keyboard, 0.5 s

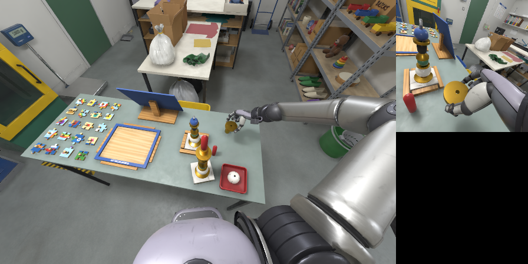R 159 528 385, -45 87 -21, -45 -1 89, 36, tips 13 5 105, 12 70 105, 6 38 53, -8 35 48. Base. Head -5 57. Camera 680, 0 84 55, 100 0 0

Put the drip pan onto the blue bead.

> a82 r84 s6 q18 x15 ring 0 1 -1
